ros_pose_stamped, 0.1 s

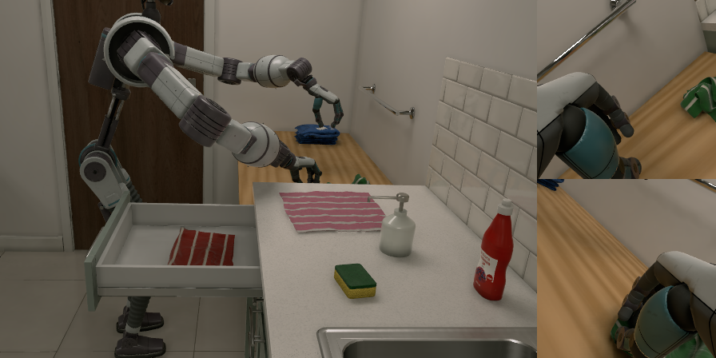R 670 -267 825, 32 13 -94, 86 37 35, 10, tips 22 46 150, 30 75 153, 6 78 153. L 810 -71 1029, 9 -4 -100, -91 40 -9, 30, tips 21 -33 153, 30 -83 155, 6 -83 154. Base. Camera 31 -2035 1503, 25 91 -33, 97 -25 5
right_pose: {position: {x: 0.6705, y: -0.2674, z: 0.8249}, orientation: {x: 0.544, y: 0.820, z: 0.145, w: 0.100}}
right_gripper: {position: 0.0098}
right_thumb: {thumb_x: 0.0223, thumb_y: 0.0462, thumb_z: 0.1504}
right_index: {index_x: 0.0295, index_y: 0.0746, index_z: 0.1525}
right_middle: {middle_x: 0.0059, middle_y: 0.0782, middle_z: 0.1531}
left_pose: {position: {x: 0.8100, y: -0.0711, z: 1.0294}, orientation: {x: -0.548, y: 0.835, z: -0.040, w: 0.026}}
left_gripper: {position: 0.0299}
left_thumb: {thumb_x: 0.0214, thumb_y: -0.0329, thumb_z: 0.1528}
left_index: {index_x: 0.0296, index_y: -0.0835, index_z: 0.1546}
left_middle: {middle_x: 0.0056, middle_y: -0.0830, middle_z: 0.1542}
base: {forward: 0.0000, left: 0.0000, turn_left: 0.000}

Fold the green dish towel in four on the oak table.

right_pose: {position: {x: 0.6685, y: -0.2669, z: 0.8235}, orientation: {x: 0.494, y: 0.852, z: 0.147, w: 0.086}}
right_gripper: {position: 0.0072}
right_thumb: {thumb_x: 0.0223, thumb_y: 0.0478, thumb_z: 0.1506}
right_index: {index_x: 0.0295, index_y: 0.0729, index_z: 0.1527}
right_middle: {middle_x: 0.0059, middle_y: 0.0769, middle_z: 0.1531}
left_pose: {position: {x: 0.8101, y: -0.0712, z: 1.0294}, orientation: {x: -0.548, y: 0.835, z: -0.040, w: 0.026}}
left_gripper: {position: 0.0303}
left_thumb: {thumb_x: 0.0216, thumb_y: -0.0327, thumb_z: 0.1529}
left_index: {index_x: 0.0296, index_y: -0.0837, index_z: 0.1542}
left_middle: {middle_x: 0.0056, middle_y: -0.0832, middle_z: 0.1543}
